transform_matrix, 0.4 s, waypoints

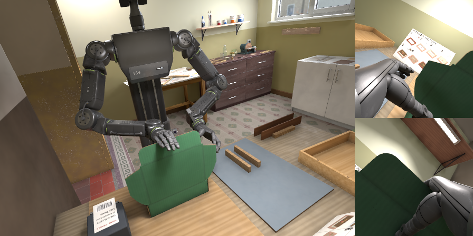R 574 -57 1082, 87 3 -49, 49 2 87, 81, tips 12 -12 103, 18 88 105, 3 90 105, -11 90 102, -23 87 86. L 481 94 998, 69 -64 -34, -68 -73 0, 81, tips 12 10 103, 18 -88 105, 3 -90 105, -11 -90 102, -24 -87 86. Base. Camera 1050 -178 1442, -86 27 -43, 35 93 -13
right matrix: -0.042 0.491 0.870 0.574 0.999 0.024 0.034 -0.057 -0.004 0.871 -0.492 1.082; gripper: 0.081; thumb: 0.012 -0.012 0.103; index: 0.018 0.088 0.105; middle: 0.003 0.090 0.105; ring: -0.011 0.090 0.102; little: -0.023 0.087 0.086
left matrix: 0.254 -0.679 0.689 0.481 -0.233 -0.734 -0.638 0.094 0.939 0.002 -0.344 0.998; gripper: 0.081; thumb: 0.012 0.010 0.103; index: 0.018 -0.088 0.105; middle: 0.003 -0.090 0.105; ring: -0.011 -0.090 0.102; little: -0.024 -0.087 0.086
base: 0.000 0.000 0.000

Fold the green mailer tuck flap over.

right matrix: -0.049 0.210 0.976 0.557 0.999 0.008 0.048 -0.057 0.002 0.978 -0.210 1.062; thumb: 0.013 -0.010 0.104; index: 0.018 0.089 0.104; little: -0.024 0.089 0.085
left matrix: 0.256 -0.679 0.688 0.482 -0.233 -0.734 -0.638 0.094 0.938 0.003 -0.346 0.998; thumb: 0.013 0.010 0.103; index: 0.018 -0.088 0.104; little: -0.024 -0.088 0.086
